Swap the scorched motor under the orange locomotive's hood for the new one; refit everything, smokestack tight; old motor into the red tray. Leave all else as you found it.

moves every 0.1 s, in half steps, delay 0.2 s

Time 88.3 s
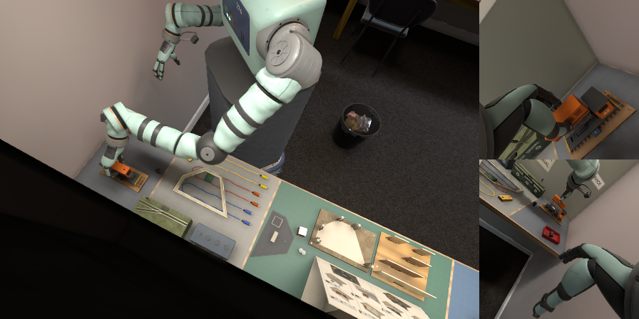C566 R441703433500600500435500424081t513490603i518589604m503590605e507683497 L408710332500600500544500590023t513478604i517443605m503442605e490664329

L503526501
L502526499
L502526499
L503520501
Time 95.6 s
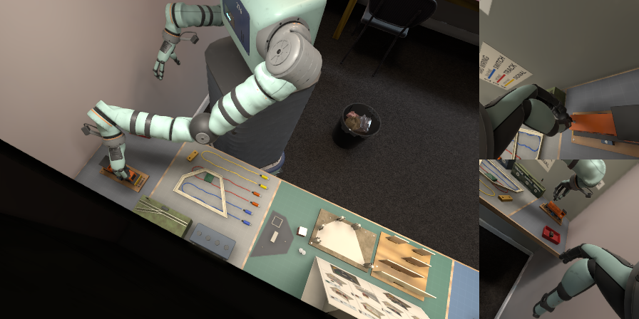C566 R441703433500600500435500424081t513490603i518589604m503590605e507683497 L414708328500600500477500597011t513473604i518449605m503449605e484665345

L501502502
L501508502
L501510502
L502508499
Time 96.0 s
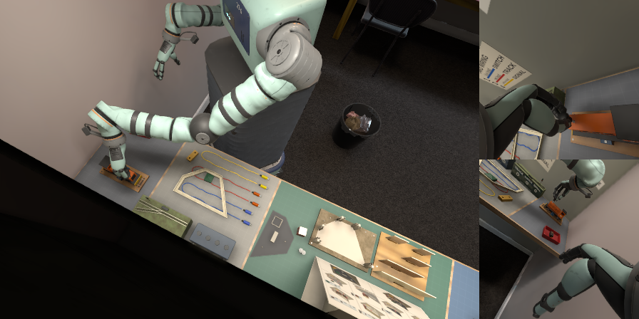C566 R441703433500600500435500424081t513490603i518589604m503590605e507683497 L414710329500600500477500597011t513473604i518449605m503449605e483665345

L502508499
L502508499
hold
hold
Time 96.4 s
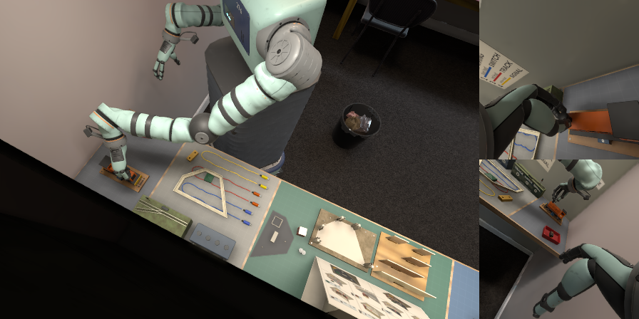C566 R441703433500600500435500424081t513490603i518589604m503590605e507683497 L414712329500600500477500597011t513473604i518449605m503449605e483665345

hold
L504500498500504500500
L504500498500512500500
L504498498500530500500
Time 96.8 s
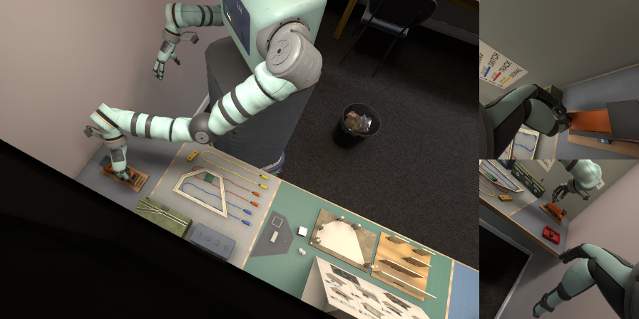C566 R441704433500600500435500424081t513490603i518589604m503590605e507683497 L414712329500600500480500598011t513473604i518449605m503449605e484665345

L501498497501552502500
L501498497501578502500e550510420
L502498499500598500500t501483494i499509496m501505498
L502498499502608499500
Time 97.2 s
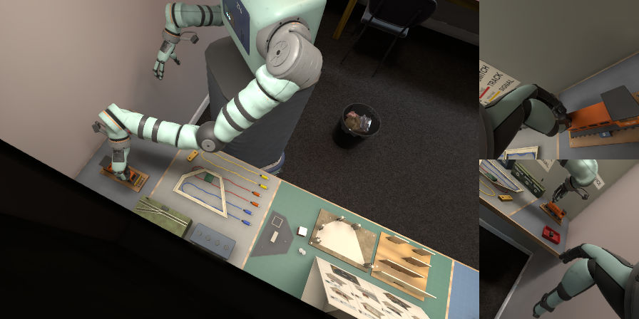C566 R441703433500600500435500424081t513490603i518589604m503590605e507683497 L414712329499600500517500599012t513474604i518450605m503449605e491668335

L502498499502608499500e550462393
L502498499500608500500
L504498498500608500500
L504498500502608499500
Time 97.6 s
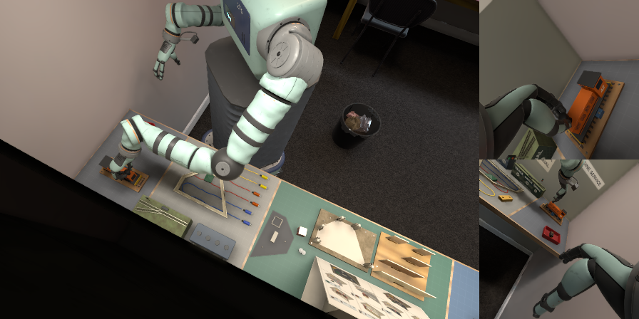C566 R441703433500600500435500424081t513490603i518589604m503590605e506683496 L414712329500600499588500547012t513474604i517450604m504450604e502661313

L503498501502606499500
L502498499501588502500
L501498497501566502500t501487496i500506498m500503499
L501496497501540502500t500496499i500502500m500501500
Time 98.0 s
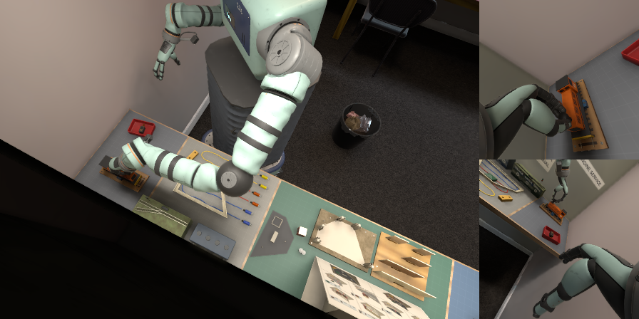C566 R441703433500600500435500424081t513490603i518589604m503590605e506683496 L415712329501600499599499483012t513474604i517450604m504449605e504649302

L499496498501518502500t499500500i500499500m500499500
Lt499501500m500499500
Lt499501500i500498500m500498500
Lt499502500i500498500m500497500
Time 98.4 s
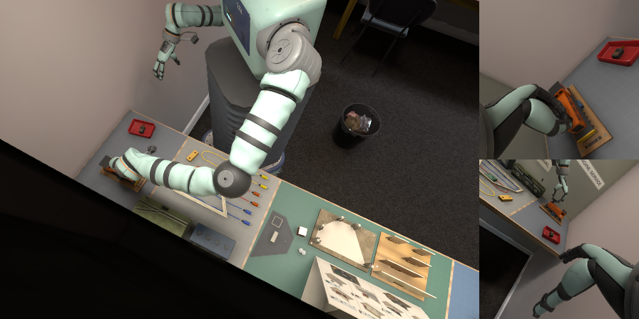C566 R441703433500600500435500424081t513490603i518589604m503590605e506683496 L414712329500600500594500465015t514476605i517448605m504448605e503646301

Lt499503500i500497500m500496500
Lt499503499
L503496501500502500500i500499500m500498500
L498496501500500500500t499501500i500499500m500498500
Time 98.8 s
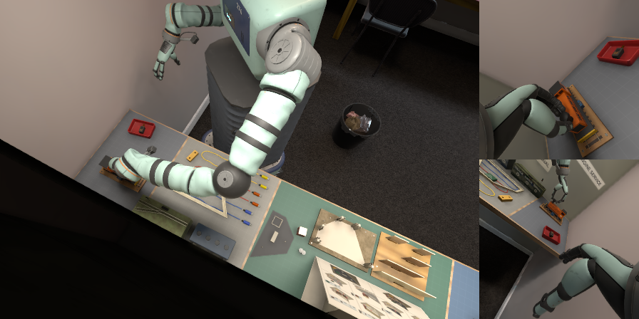C566 R441703433500600500435500424081t513490603i518589604m503590605e507683496 L414712329500600500594500465021t513478605i517445605m504445605e503646301

L491496495500496500500i500499500
L486496494500492500500i500498500
L480498496500488500500e482496509
L479498499500484500500
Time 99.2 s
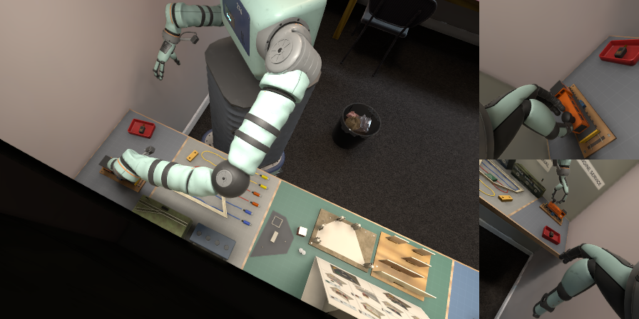C566 R441703433500600500435500424081t513490603i518589604m503590605e507683496 L412712328500600500595500467025t512480605i517444605m504443605e501646302

L481496503500484500500t501496500
L484496508500486500500
L486496513500484500500t503494499
L494496519500484500500t505494499
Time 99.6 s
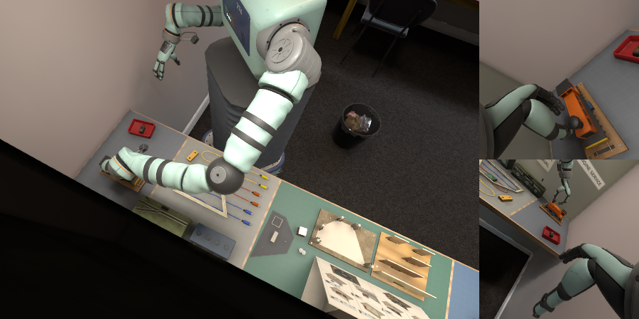C566 R441703432500600500435500424081t513490603i518589604m503590605e507683496 L408712328501600500598500480026t509481605i517443605m504443605e498646304

L504496522500484500500t506496499
L514498520500484500500t507500500
L520498510499484503500t506503501
L522500500498484501500t504505502
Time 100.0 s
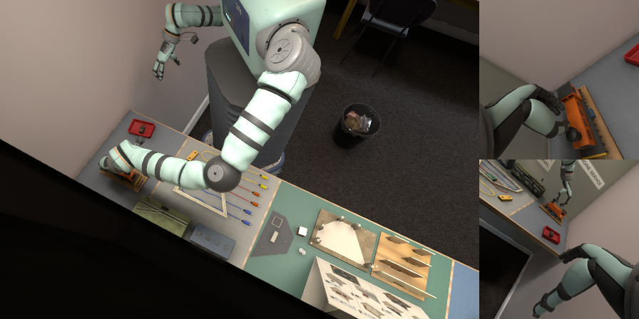C566 R441703433500600500435500424081t513490603i518589604m503590605e507683497 L408712331500600500600500492017t514473603i517443605m504443605e498648305

L521498492500484500500t501507502
L516498488500484500500t498508502
L512498483500486500500t496507501
L506498479500486500500t494505500
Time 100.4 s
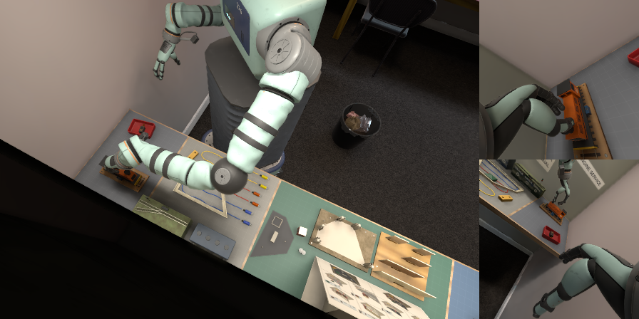C566 R441703433500600500435500424081t513490603i518589604m503590605e507683497 L412712330500600500600500502022t519477604i517443605m504443605e502650304

L498498479500484500500t493502500
L489498483500484500500t493499500
L486498489500486500500t495496499
L483496497500486500500t498495499
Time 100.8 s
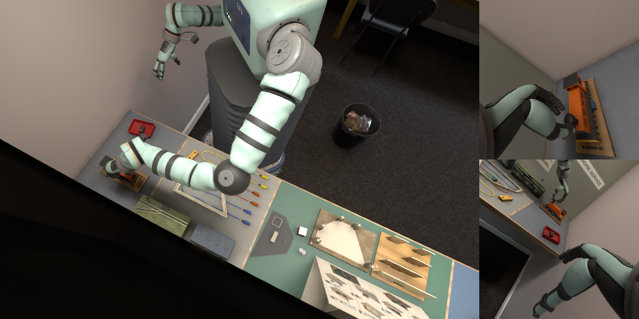C566 R441703433500600500435500424081t513490603i518589604m503590605e506683496 L411712326500600500599500514030t512485605i517443605m504443605e502651304

L484496503498484501500t500494499
L487496511498484501500t502495500
L493496517500484500500t504495500
L501498520500486500500t506497500
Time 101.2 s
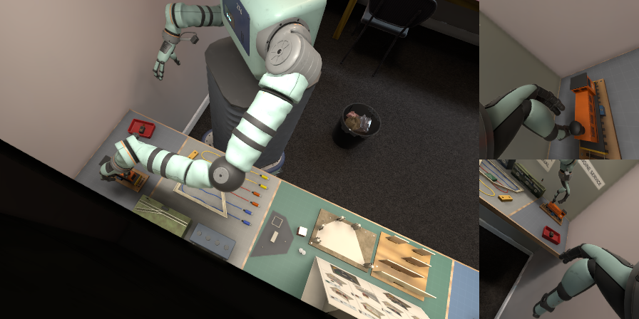C566 R441703432500600500435500424081t513490603i518589604m503590605e507683496 L408712325500600500597500525024t507480604i517443605m504443605e499652307

L510498520500486500500t508500501
L519498515500484500500t507504501
L522498509500484500500t505508502
L523500502500484500500t502511502
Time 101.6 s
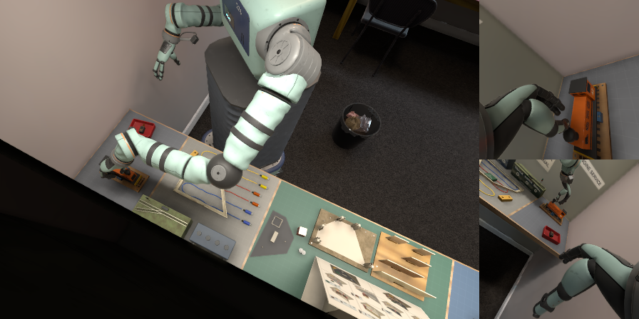C566 R441704433500600500435500424081t513490603i518589604m503590605e507683497 L409712329500600500593500538015t516470603i517443605m504443605e499655310

L523500493500484500500t498512502e510504497
L517500485500486500500t496510501
L511500481500486500500t494507501
L504500480500484500500t493502500
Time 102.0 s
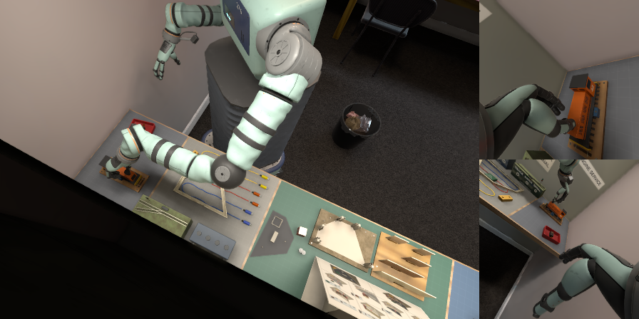C566 R441703433500600500435500424081t513490603i518589604m503590605e507683497 L412712327500600500588500548029t518484605i517443605m504443605e501656309

L497498481499484498500t494498500
L491496487499486498500t496496499
L487498491500486500500t498494499
L484498499498484501500t501493499
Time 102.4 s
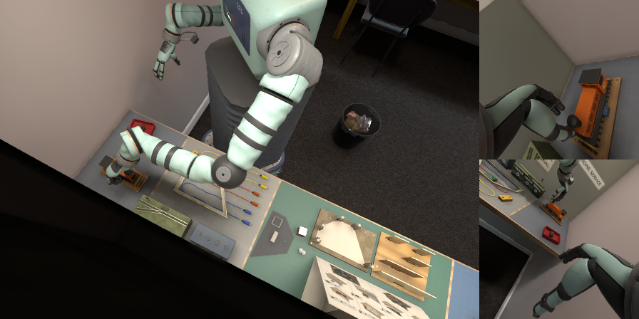C566 R441703433500600500435500424081t513490603i518589604m503590605e506683496 L412712324501600500582499557031t510486605i517443605m504443605e500657311

L484496508498484501500t503492500
L489494514501484502500t506493500
L497496521501484502500t509495500
L504496522500484500500t510500501
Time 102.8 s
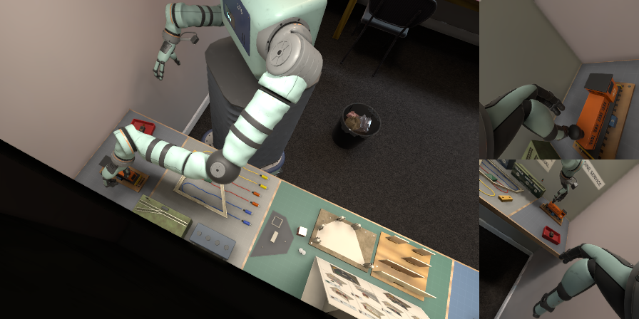C566 R441703432500600500435500424081t513490603i518589604m503590605e507683496 L409713324500600500573500568019t507474603i517443605m504443605e497658314

L512496521500486500500t508505502
L518498514498486501500t504508502
L523498506500484500500t501510502
L523500497500484500500t497510501
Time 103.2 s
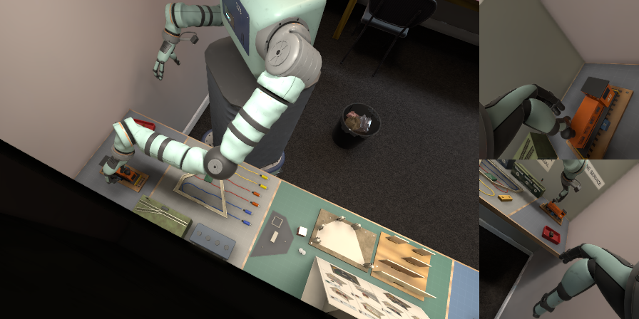C566 R441704433500600500435500424081t513490603i518589604m503590605e507683497 L410712327500600500566500575017t518472604i517443605m504443605e496661318

L520500490500486500500t495509501
L515500486499486498500t492507501e502500499
L511498481499484498500t491501500
L501498479500484500500t493497500
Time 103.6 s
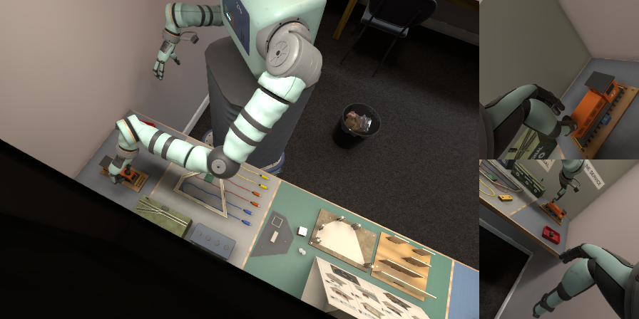C566 R441703433500600500435500424081t513490603i518589604m503590605e507683497 L414713325500600500556500583031t515486605i517443605m504443605e498662318

L494498483500486500500t496495499
L489496487500486500500t499493499
L484496495500484500500t502492499
L484496503498484501500t505492500
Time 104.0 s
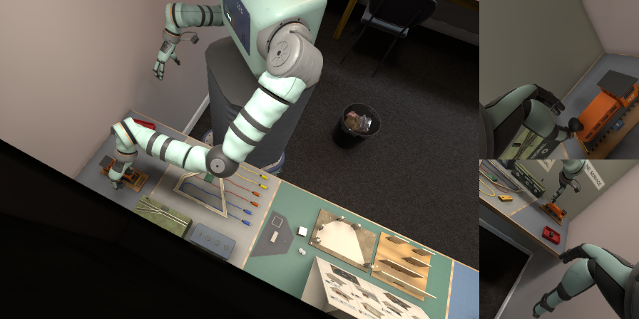C566 R441703433500600500435500424081t513490603i518589604m503590605e507683496 L413713322500600500547499588029t507485604i517443605m504443605e496662320

L487496515498486501500t507494500
L493498521500484500500t510497500
L498496523501484502500t513500501
L502496526501484502500t515504502
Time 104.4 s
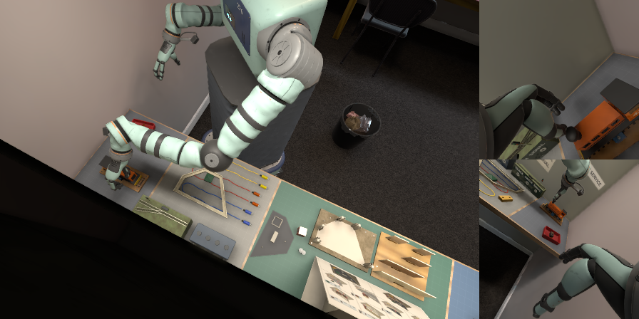C566 R441703432500600500435500424081t513490603i518589604m503590605e507683496 L411713323501600500536500593018t503473602i517443605m504443605e492662325

L509498527500484500500t513510503
L515500526500486500500t509514504
L517498525501490502500t506520505
L513496522501492502500t498512506i501503501m500504501
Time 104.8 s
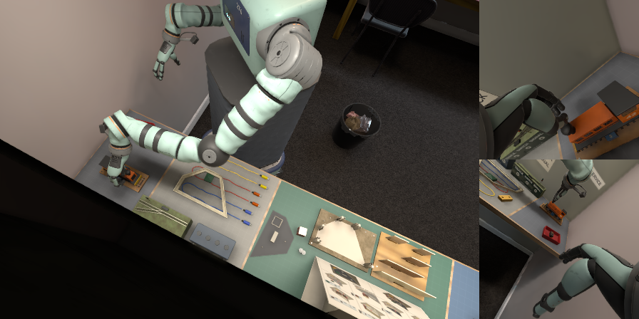C566 R441704432500600500435500424081t513490603i518589604m503590605e507683496 L413713326500600500525500597006t517461599i517443605m504443605e491665329

L508496521500492500500t494512506
Lt493512506i500504500m500505500
L503496516502504499500t493512506i500506500m500506500
L503496512502520499500t493512507i500506500m500506500e507494479
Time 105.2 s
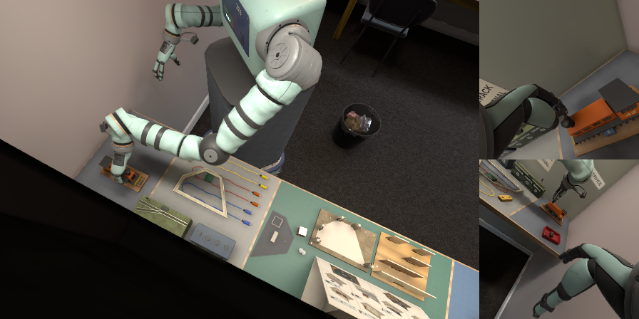C566 R441704432500600500435500424081t513490603i518589604m503590605e507683497 L414713327500600499520501598000t519454598i518446606m504447605e491666331

L505494511500542500500i500506500m500505500e519488457
L504496509501566502500t494511506i500509499m500506500e532482438
L503496512503588501500t494511505i500510499m500506500e541470420
L505496511502592499500i499512498e538464423
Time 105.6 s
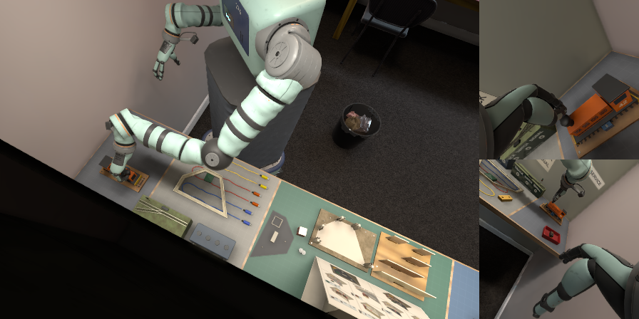C566 R441703432500600500435500424081t513490603i518589604m503590605e507683497 L413713327500600499547501588000t517453600i518447607m504453606e495663322

L507498510502578499500t497508503i499511496m500502498e531466440
L507498510502554499500t498501500i498516494m500503497
L509498509500530500500t500494496i498520491m500505496
L509496509501514502500t500493496i498521492m500506497
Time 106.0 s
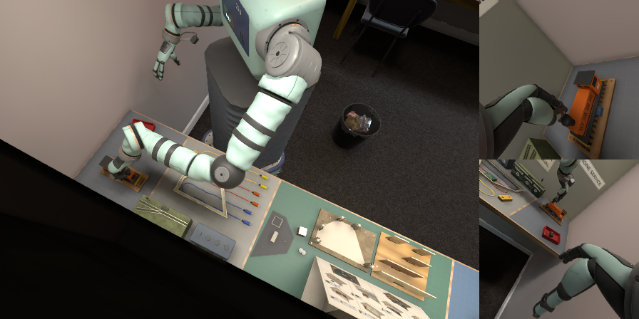C566 R441704432500600500435500424081t513490603i518589604m503590605e507683497 L413713328500600499587500550000t515452599i519448607m504457605e501657309

Li498520492
L508496507502502499500
hold
hold
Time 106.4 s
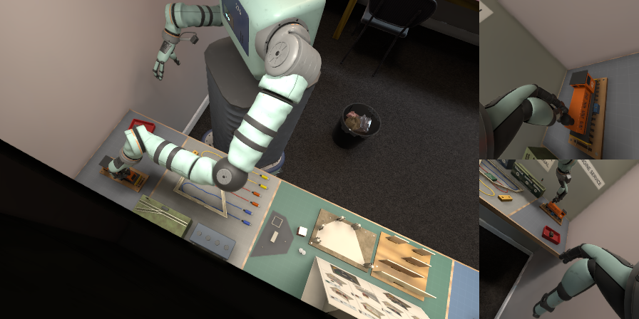C566 R441703433500600500435500424081t513490603i518589604m503590605e507683497 L414712328500600500590500544000t512450598i518452606m502457605e502656308

L501496502500500500500
hold
Li499517493
L504498503
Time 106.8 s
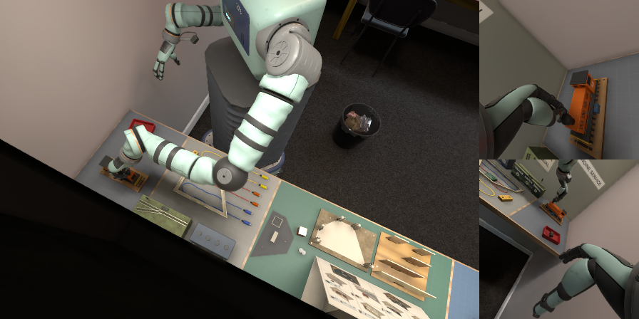C566 R441703433500600500435500424081t513490603i518589604m503590605e507683497 L413712328500600500589500545000t511451599i516452606m502458605e502656308

L501496502
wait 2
Lt503494496i501516494
Lt503495496i501515495
Lt501504499i500507497m501499499
Lt499520504i497493501m500490501
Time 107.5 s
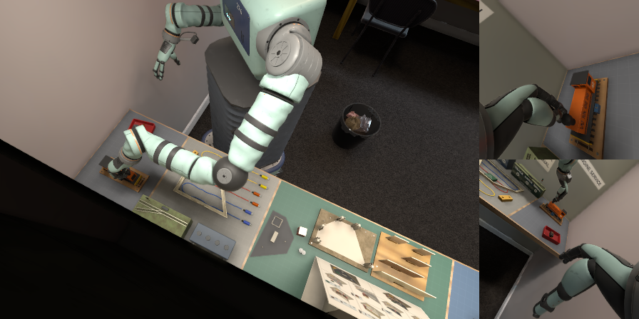C566 R441703432500600500435500424081t513490603i518589604m503590605e507683497 L413712328500600500590500545000t513450598i522456605m503458604e502656308

Lt499528505i498486501m500485501
Lt499527506i499486502m500486502
Lt499526506i499491501
Lt499526506
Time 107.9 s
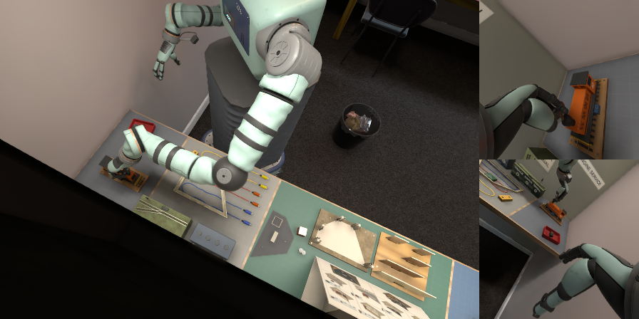C566 R441703433500600500435500424081t513490603i518589604m503590605e507683497 L413711328500600500590501545003t513461598i519445606m503446605e502655308

L508504503t499529507
Lt499532507i500500499
Lt499534507
Lt499535507i499501499
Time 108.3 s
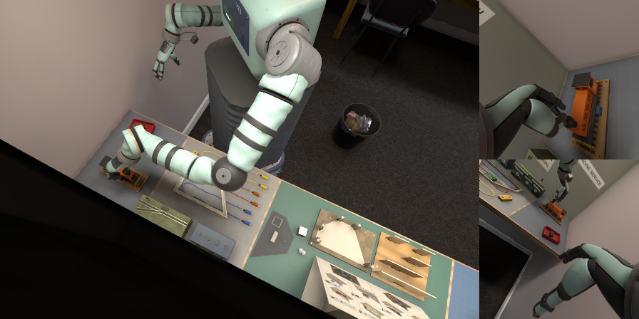C566 R441704433500600500435500424081t513490603i518589604m503590605e507683497 L412711327499600500589501545009t514464598i518441607m503443606e502655308

Lt499535506
Lt499537505
Lt499539504
Lt499541503
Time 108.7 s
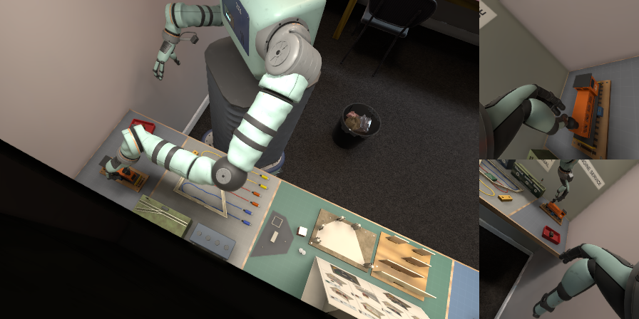C566 R441704433500600500435500424081t513490603i518589604m503590605e507683497 L412710327499600500589501545010t514465601i517442606m503443606e502655308

Lt499543502
Lt499545501
Lt499547501
L514512511501498497500t499548500
L518514514501490497500t499548500
L518514514501468497500
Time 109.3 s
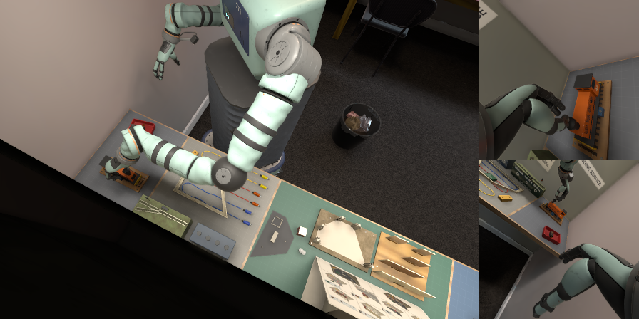C566 R441704433500600500435500424081t513490603i518589604m503590605e507683497 L412710327499600499589501545012t515467602i517442606m503443606e501655308

L515520508501446497500t500540498
L500502500500422500500t499488501
L499498498500406500500t499472502
L500498500497416499500t499472501e457524577
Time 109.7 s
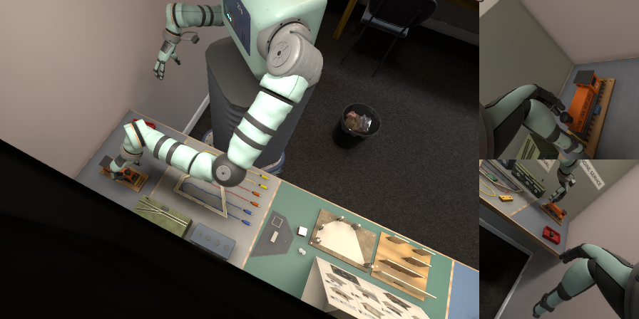C566 R441703433500600500435500424081t513490603i518589604m503590605e507683497 L414712329500600501565499576053t513508603i517442606m503443606e498662317

L504496503497438499500t500505499i500505500m500504500
L504496503498464501500t500508499i500506500m500506500
L503496501498482501500t500503499i500506499m500506499
Lt500498499i500507499m500506499
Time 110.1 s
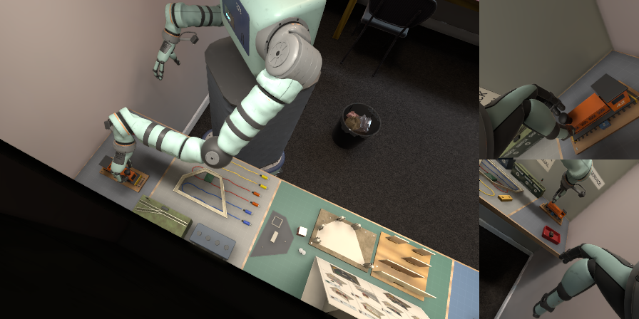C566 R441703433500600500435500424081t513490603i518589604m503590605e507683496 L414713329500600501524499597033t513490605i517445606m503445606e492666330

L502498499t500495500i500503500m500506500
L502498499500506500500t500492500i501500500m500503500
L501496502500514500500i500499500m501499500
L502496504500532500500t500492500
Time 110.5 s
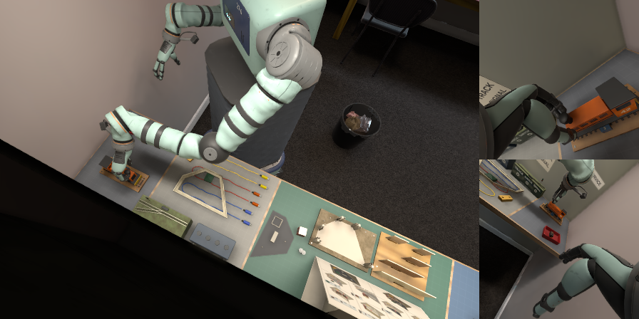C566 R441703433500600500435500424081t513490603i518589604m503590605e507683496 L414713328500600500519500598027t513490605i518449606m503451606e491666330

L501498502500554500500t500493500e526484445
L502498499500578500500t500493500
L502496499500592500500t500493500
L503496501501582502500t500494500
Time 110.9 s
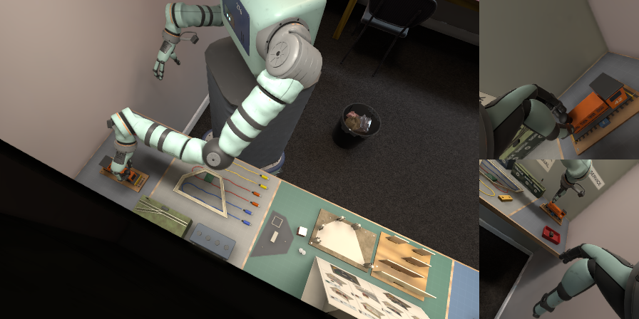C566 R441703433500600500435500424081t513490603i518589604m503590605e507683496 L414713329500600500557500582019t513479605i518448606m504449606e497663319

L503496501503562501500e523466451
L503496501502538499500t501489496i500509497m500505498
L500496500500518500500t502479492i499516494m500508496
Lt503472487i499520491m500511495
